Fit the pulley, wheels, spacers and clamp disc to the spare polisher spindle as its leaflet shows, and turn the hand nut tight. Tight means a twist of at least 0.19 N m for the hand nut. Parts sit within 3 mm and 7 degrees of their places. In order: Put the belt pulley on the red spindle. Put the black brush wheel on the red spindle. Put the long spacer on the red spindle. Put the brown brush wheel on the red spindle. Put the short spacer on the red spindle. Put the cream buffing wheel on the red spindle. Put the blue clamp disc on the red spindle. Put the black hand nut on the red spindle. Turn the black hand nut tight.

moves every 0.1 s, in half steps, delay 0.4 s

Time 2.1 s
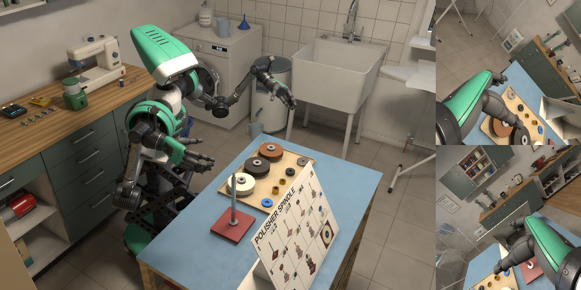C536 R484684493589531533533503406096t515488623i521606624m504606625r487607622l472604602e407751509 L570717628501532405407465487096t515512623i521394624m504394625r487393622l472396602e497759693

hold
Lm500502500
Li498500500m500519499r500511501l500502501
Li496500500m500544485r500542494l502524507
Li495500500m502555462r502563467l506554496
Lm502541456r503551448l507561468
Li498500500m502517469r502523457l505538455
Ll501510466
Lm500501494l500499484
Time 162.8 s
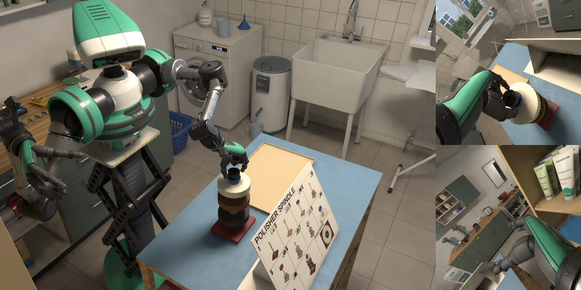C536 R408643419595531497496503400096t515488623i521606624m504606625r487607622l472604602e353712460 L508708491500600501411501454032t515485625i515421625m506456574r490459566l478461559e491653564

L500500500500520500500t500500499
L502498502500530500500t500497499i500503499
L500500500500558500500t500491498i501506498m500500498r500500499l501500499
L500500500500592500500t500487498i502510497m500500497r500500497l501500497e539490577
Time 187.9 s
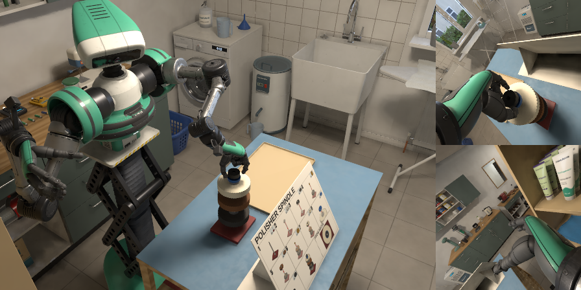C536 R408644419595531497496503400096t515488623i521606624m504606625r487607622l472604602e353712461 L508708490500600499408500461032t515486624i515421625m506456574r490460566l479461559e494653568

hold
L500500500502504500500t500498500i500502500
L500500500502506500500t500495500i500505500
L502500502500510500500
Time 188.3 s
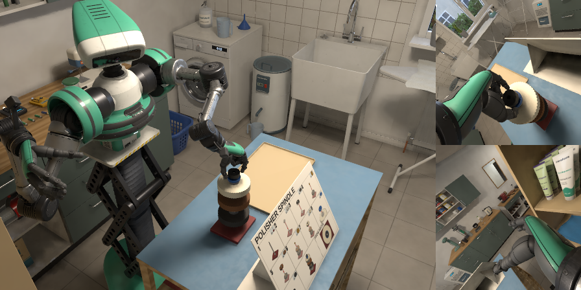C536 R408643419595531497496503400096t515488623i521606624m504606625r487607622l472604602e353712461 L508708491500600500412500453032t515486624i515421625m506456574r490460566l479461559e492654564

L502500502500512500500t500496500i500505500
L500498502500522500500t500496500i500505500
L500498500500530500500t500501500i500505500e514490526
L500500500500540500500t500501500i500501500
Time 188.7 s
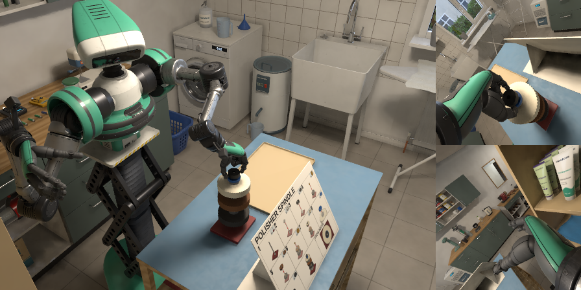C536 R408644419595531497496503400096t515488623i521606624m504606625r487607622l472604602e353712461 L508708491500600500410500457027t515482624i515425625m506456574r490460566l479461559e492654565

L500500502500546500500t500492499i501509498m500500499l500500499
L500498502500548500500t501482497i502517496m500500497r500500497l501500497
L500498502500548502500i502516496e519490542
L500498500500548502500t500482496i502516496m500500497r500500497
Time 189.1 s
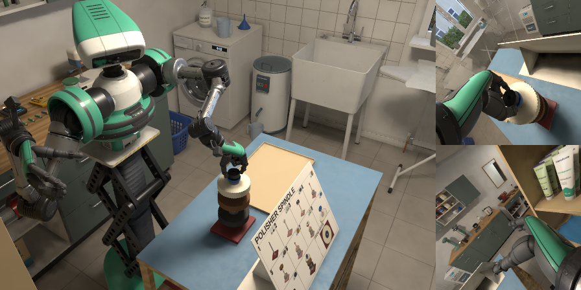C536 R408644419595531497496503400096t515488623i521606624m504606625r487607622l472604602e353712461 L508709491500600501403500475026t516482624i515428626m506456574r490460566l479461559e495653569

L500498500500548500500t498481495i502518495m500500497r500500497l501500498
L500498500498548500500t497479495i503520494m500500497l500500498
L502498500498550500500t496477494i504523493m500500497r500500497l500500498
L502498500498550502500t495478494m500500497r500500497l500500498e515502544
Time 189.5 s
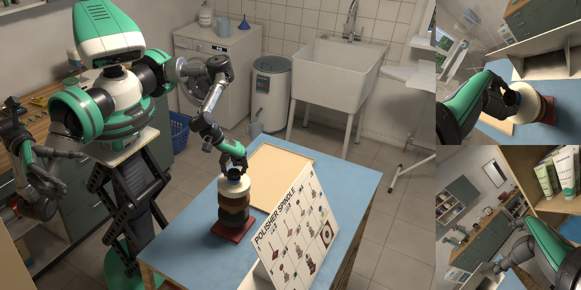C536 R408643419595531497496503400096t515488623i521606624m504606625r487607622l472604602e353712460 L508709491500600501400500508022t519480624i515430625m506456571r490460563l479461556e499651577

L500498500500548500500t494477494m500500497l500499498
L500498500500538500500t493477494m500500497r500499498l500499498
L500500500500492500500
Lt491478494m500499498r500499499l500499499
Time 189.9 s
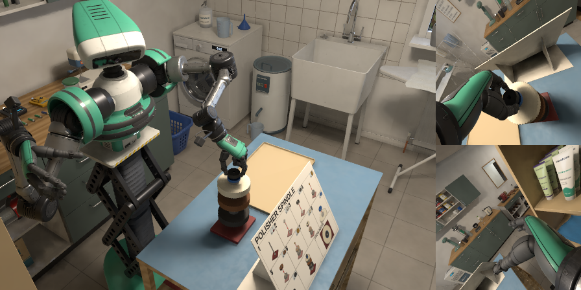C536 R408644419595531497496503400096t515488623i521606624m504606625r487607622l472604602e353712461 L508709491500600500408500540021t521479624i515430625m506456567r490460559l479461554e502652585

hold
Lr499499499l500499499
hold
L502498502500498500500t496484496i503516496
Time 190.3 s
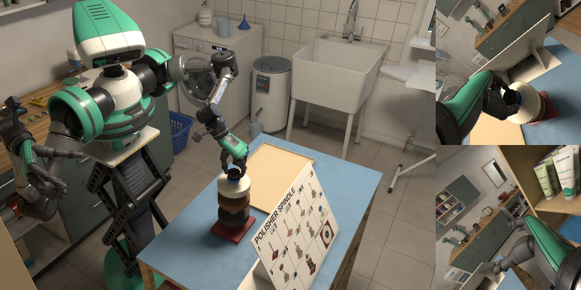C536 R408644419595531497496503400096t515488623i521606624m504606625r487607622l472604602e353712461 L508708491500600501410500544022t518479624i515430625m506456564r490460558l479460552e502652586

L502498504498492500500t499495499i501505499r501500500
L502498506498484500500t500501500i500499500l500500501
L502498504498470502500i499498500
L502498504500462502500t499501500i499498500
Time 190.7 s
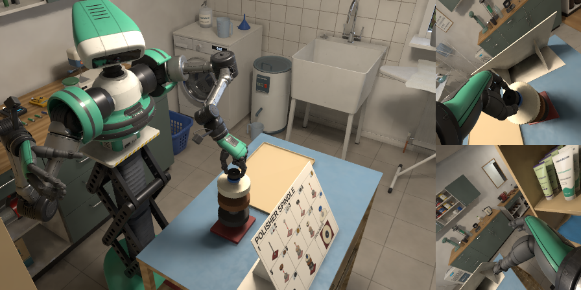C536 R408644419595531497496503400096t515488623i521606624m504606625r487607622l472604602e353712461 L508708491500600501410500544022t518479624i515430625m506455563r490459557l478459551e502652586

L500498502500472500500t500501500i500498500e490494476
Lt499505500i500494500m500501502r500501502l500501501
Lt498505500m500501506r499501504l501502503
Lt498503500m500502507l500501502
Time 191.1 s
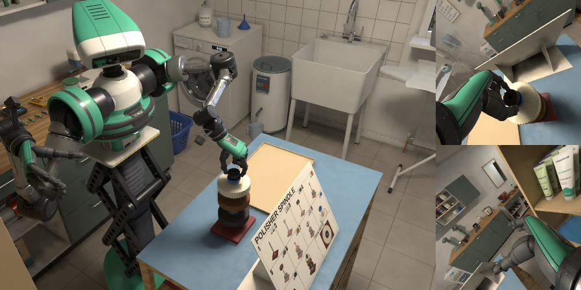C536 R408643419595531497496503400096t515488623i521606624m504606625r487607622l472604602e353712461 L508708491499600499403499526026t518482624i515427625m506455563r491459557l478459552e501653583

Lt498498500i500501500m500500509r499500506l501501506
L500500500502500500500t499493500i500505500r500500506
L498500498
Lt500495500i500505500
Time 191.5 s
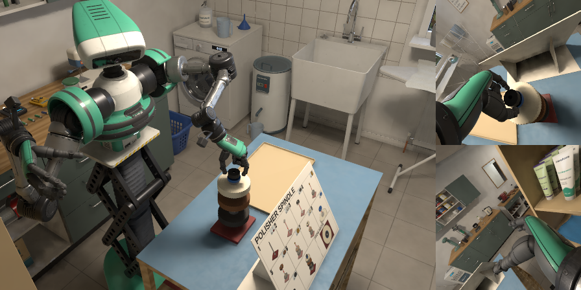C536 R408644419595531497496503400096t515488623i521606624m504606625r487607622l472604602e353712461 L508708491500600499402500521033t516487624i515422625m506457568r490460560l478460554e500652582

L498500496500502500500t500501500i500505500
Li500505500
L500500498500504500500t501494499i501505499
L498500498500506500500t502485497i502513497m500500497r500500498l500500498
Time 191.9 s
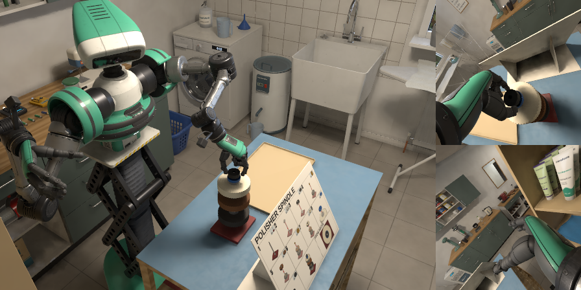C536 R408643419595531497496503400096t515488623i521606624m504606625r487607622l472604602e353712461 L508708491500600500402500521025t515481625i515427625m506456574r490460566l479461559e500652581

L498500500500508500500t502477495i503520494r500500497
L498500500500512500500t502477495i503521494m500500497l501500497
L500500500500516500500t502477495i503522494m500500497r500500497
L500500498500518500500m500500497r500500497l501499498
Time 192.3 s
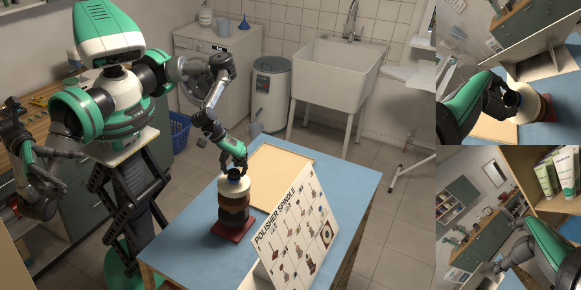C536 R408644419595531497496503400096t515488623i521606624m504606625r487607622l472604602e353712461 L508708491500600500403500524024t515481624i515429625m506456574r490460566l479461559e500652581

L500500498500520500500i503522493m500500497r500500497l500500498
L500500498500520500500t499477494m500500497r500500497l500500498
L500500498500520500500
L498500498500520500500t497477494m500500497r500499497l500499498
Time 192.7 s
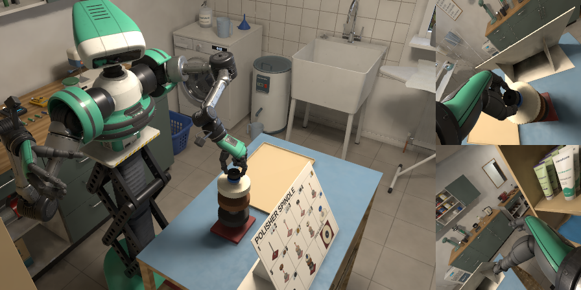C536 R408643419595531497496503400096t515488623i521606624m504606625r487607622l472604602e353712461 L508708491500600501406500533022t517479624i515430625m506456569r490460562l479460556e501652583

L498500498500522500500
L500500498500522500500t495478494m500500497l500499498e504494518
L500500498498522500500
L500500500498518500500t493478494i504522493m500499498r499499499l500499499
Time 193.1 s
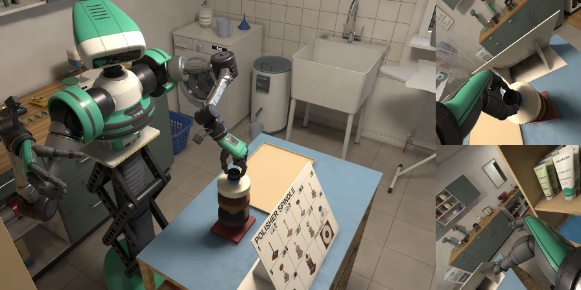C536 R408643419595531497496503400096t515488623i521606624m504606625r487607622l472604602e353712461 L508708491500600501410500543022t519479624i515430625m507456566r490460559l479460554e502653586

L500500500500512500500
L500500500500510500500
L500500500500508500500t492478494i504522494r500498499
L500500500500508500500
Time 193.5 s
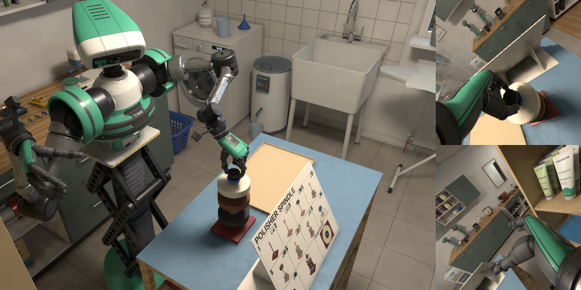C536 R408643419595531497496503400096t515488623i521606624m504606625r487607622l472604602e353712461 L508708491500600500417500556021t520479624i514430625m507456563r490459557l478459551e503652590

L500500500500508500500
L500500500500510500500t490478494i504523493
L500500500500510500500
L500500500500510500500
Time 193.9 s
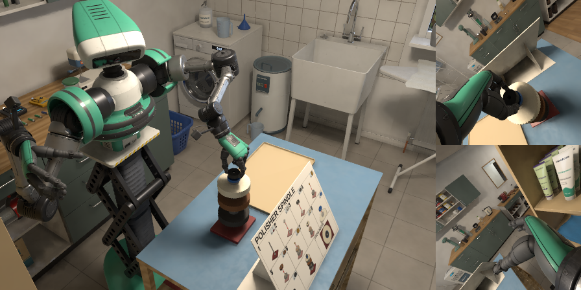C536 R408644419595531497496503400096t515488623i521606624m504606625r487607622l472604602e353712461 L508708491500600500420500560022t520479624i514429625m507455562r490457556l478458551e503653590

L500500500500508502500
L500500500500508502500t489478494
L500500500500510500500
L500500500500510500500t488478494
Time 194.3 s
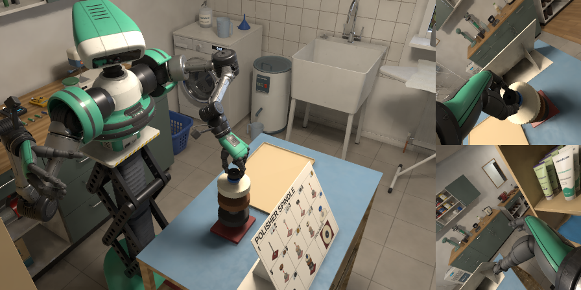C536 R408644419595531497496503400096t515488623i521606624m504606625r487607622l472604602e353712461 L508708491500600501422500563022t520479624i514429625m507455562r490457556l478458551e504653591

L500500500500510500500
L502500502500508500500t489479494i505524493
L506498506500508500500
L508500506500508500500
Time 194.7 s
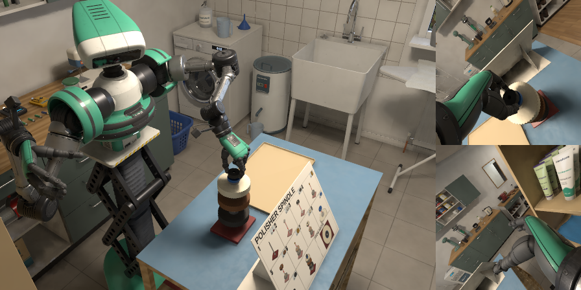C536 R408644419595531497496503400096t515488623i521606624m504606625r487607622l472604602e353712461 L508708491500600500425500566022t520479624i514429625m507455562r490457556l478458551e504653592

L508500506500508500500
L506500506500510500500
L506500506500516500500i501521493
L506500506500516500500
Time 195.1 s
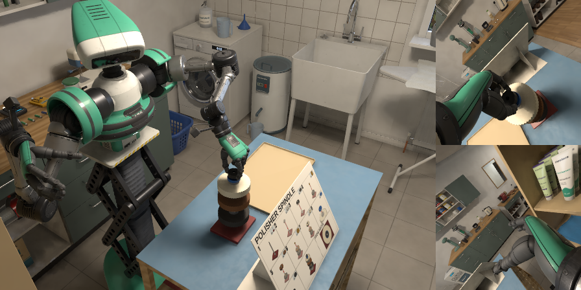C536 R408644418595531497496503400096t515488623i521606624m504606625r487607622l472604602e353712461 L507708490499600500429499570021t516479624i517431625m507455562r490457556l478458551e504654593

L508500506500514500500
L508500506500510500500
L508500506500508500500
L508500504500508498500
